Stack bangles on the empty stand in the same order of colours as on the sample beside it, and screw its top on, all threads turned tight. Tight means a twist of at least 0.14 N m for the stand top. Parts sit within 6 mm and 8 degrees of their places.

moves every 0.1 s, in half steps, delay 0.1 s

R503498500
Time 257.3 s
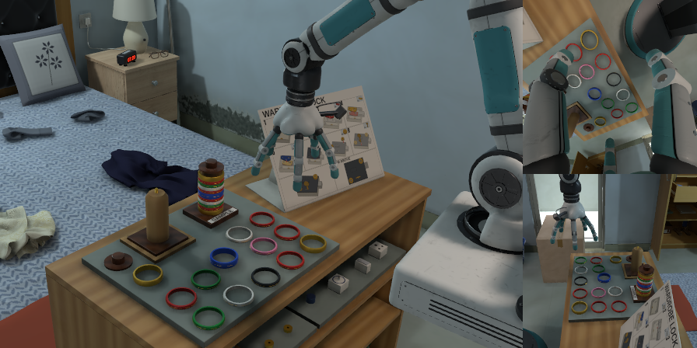C527 R530647552500600500442500419158t500410647i585472647m553573647r447573647l415472647e590525495

B504502500
B514506500
B525512500
B534516501
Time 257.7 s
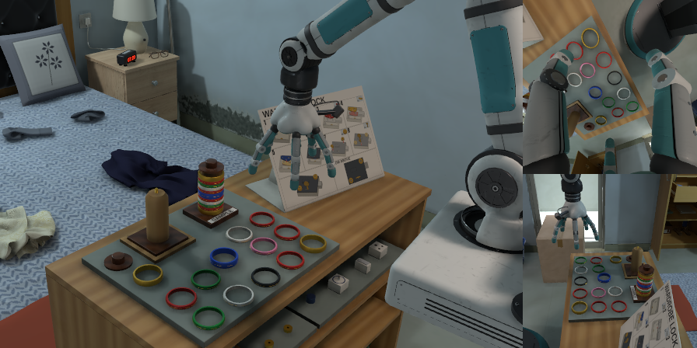C527 R526646552500600500442500419158t500410647i585472647m553573647r447573647l415472647e588525496

B537518501
B535516501
B526512500
B513506500
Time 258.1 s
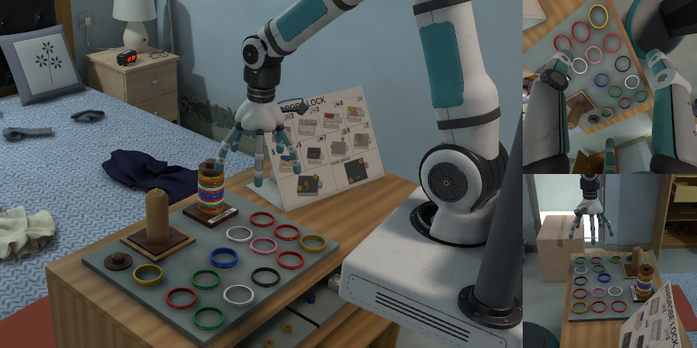C527 R507647555501600500442500418158t500410647i585472647m553573647r447573647l415472647e571525499

hold
hold
hold
hold
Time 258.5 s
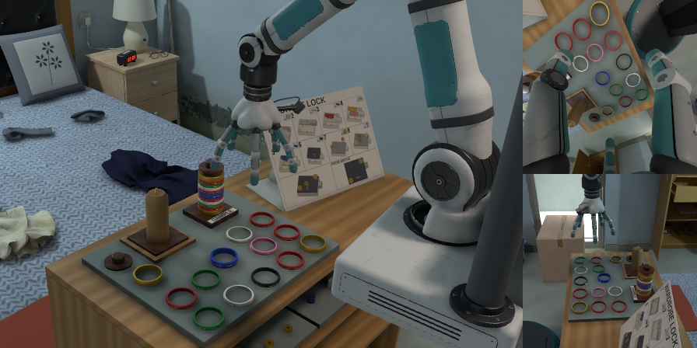C527 R507646555500600500442500418158t500410647i585472647m553573647r447573647l415472647e568525499

hold
hold
hold
hold
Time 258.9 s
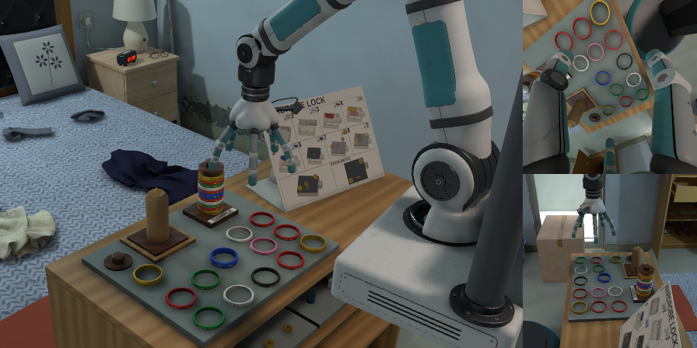C527 R506647556500600500442500418158t500410647i585472647m553573647r447573647l415472647e567525499

Ri502499499l498499499
Ri510497495l490497495
Ri519494489l481494489
Ri518494489l482494489
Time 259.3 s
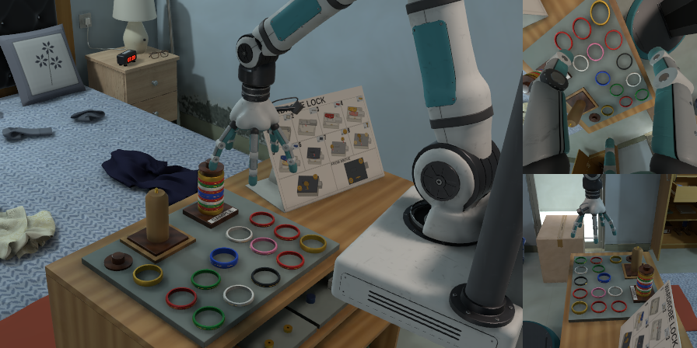C527 R506647556500600500442500418158t500410647i591470644m553573647r447573647l409470644e567525499

Ri516495489l484495489
Ri512496491l488496491
hold
hold
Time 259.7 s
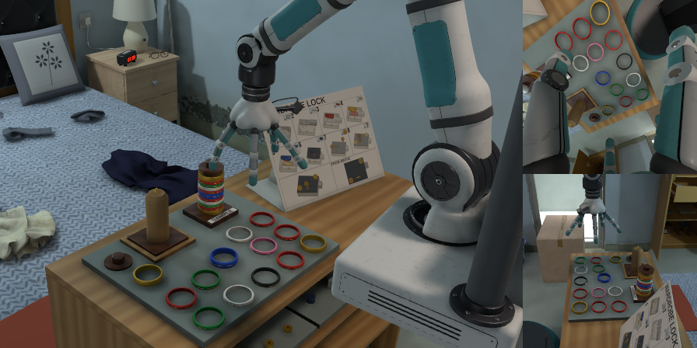C527 R506647556500600500442500418158t500410647i611464631m553573647r447573647l389464631e567525499

R500500500
R487504496t500504500m498497500r502497500
R471512490500502500500t500507500m496494500r504494500
R447524484500504500500t500510500m494492500r506492500
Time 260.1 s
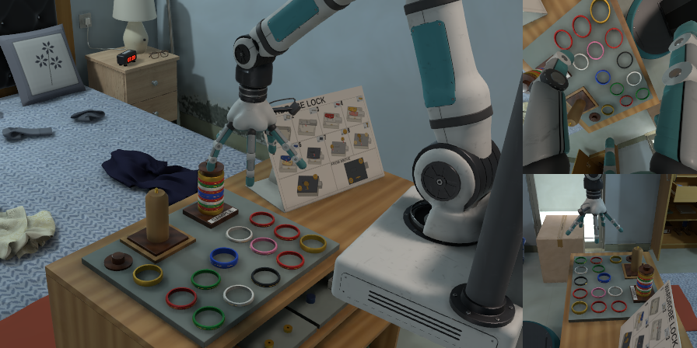C527 R504648555500600500442500419158t500412647i613463629m551571647r449571647l387463629e566526500

R427532479500506500500t500510500m494492500r506492500
R418542476500506500500t500509500m494492500r506492500
R418546476500506503500t500507500m494492500r506492500
R421550476500506503500t500505500m494491500r506491500
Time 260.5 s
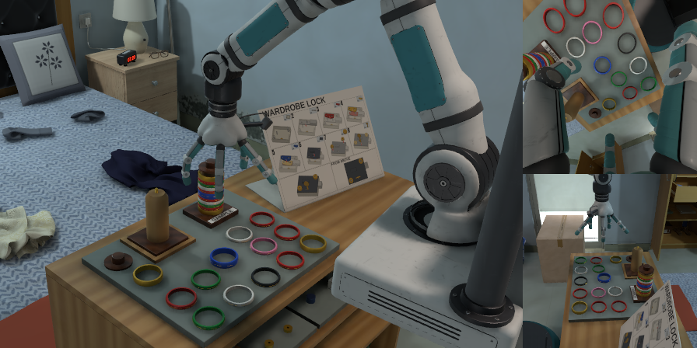C527 R487656550501600500439501421134t500425647i613463629m544560647r456560647l387463629e555531503

R423552477500506503500t500505500m494491500r506491500
R424558479499506501500t500506500m494491500r506491500
R427562479500508500500t500507500m493491500r507491500
R431568480501508501500t500508500m497497500r503497500
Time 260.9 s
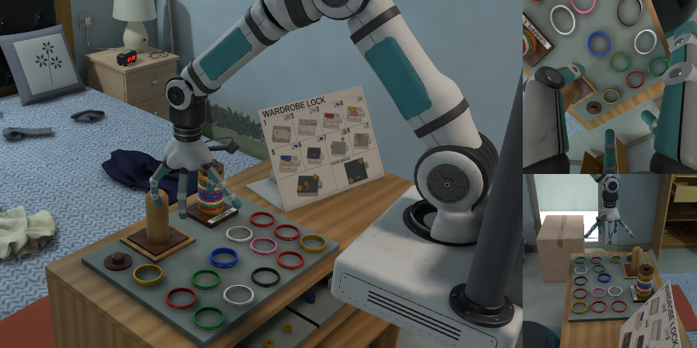C527 R470669545501600500435500424112t500432647i613463629m537550647r463550647l387463629e541541506

R437572483500506503500t500508500m497497500r503497500
R444576484500506503500t500508500m498497500r502497500
R450580486500506503500t500499500
R461584489500506503500t500511499i498501502m491488498r509488498l502501502
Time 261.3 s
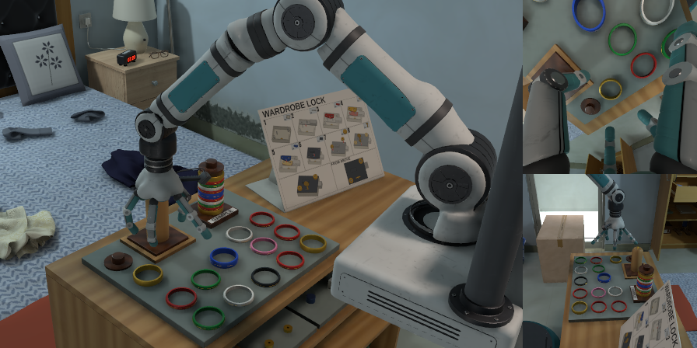C527 R455686541501600500431500428098t500442647i613463629m533545647r467545647l387463629e527555508

R470584491500506503500t500502500i500500499m499499500r501499500l500500499
R483574495500504500500t500502500i500500499m500500499r500500499l500500499
R491560497500504500500t500499500i501500499m504505500r496505500l499500499
R499540499m502503500r498503500
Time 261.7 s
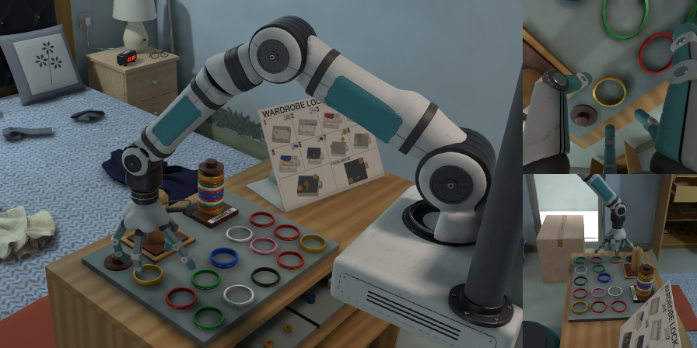C527 R449704539501600500428501431090t500445647i612464629m530542646r470542646l388464629e518570510

R503524500
hold
R501500501
hold
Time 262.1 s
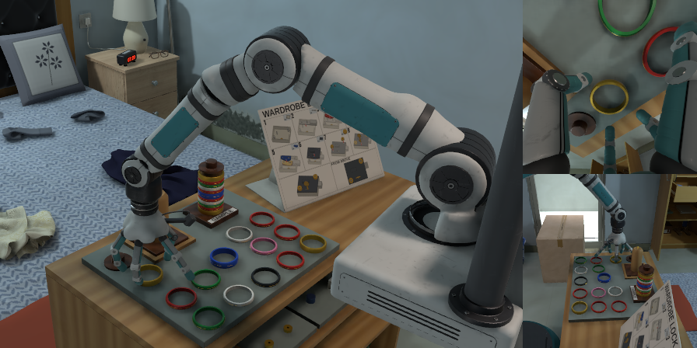C527 R449709539501600500427500431093t500445647i613464629m532544646r468544646l387464629e516574510

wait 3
R504496501
hold
R504496501
hold
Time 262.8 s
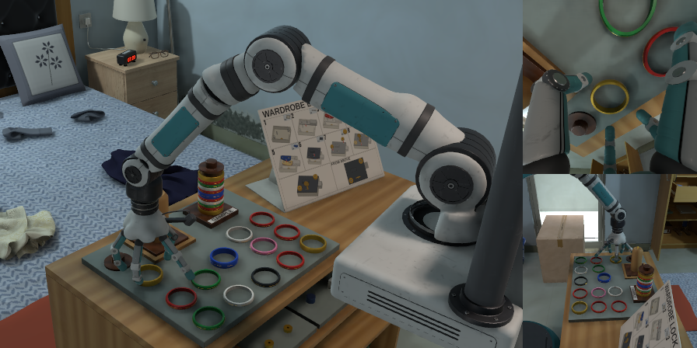C527 R449709539500600500427500431093t500445647i613464629m532544646r468544646l387464629e516574511

hold
hold
R501516499t500504500m498497500r502497500
R501532499t500507500m496494500r504494500
R501534499t500510500m494492500r506492500
